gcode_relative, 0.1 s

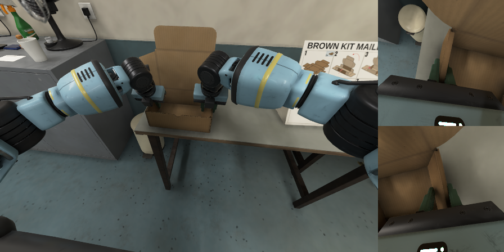R 666 -8 849, 35 0 -94, -2 -100 -1, 32. L 684 215 832, 45 0 -89, -1 -100 -1, 9. Base. Head 8 47. Camera 220 11 1213, 68 9 -73, 13 -99 0

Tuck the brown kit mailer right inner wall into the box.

T1 G91 G1 X2.9 Y-4.0 Z-0.9 A0.0 B-1.7 C0.0 S22.2
T2 G91 G1 X0.0 Y0.0 Z0.0 A0.0 B0.0 C0.0 S0.0
